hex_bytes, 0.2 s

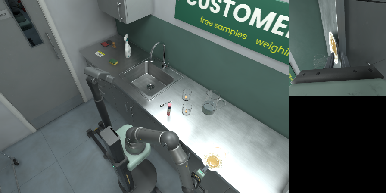R 375 1252 435, 70 34 62, -26 94 -22, 22. Base. Camera 1276, -3 75 67, 100 4 0

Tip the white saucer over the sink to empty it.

80680189F800800800CD6800800800
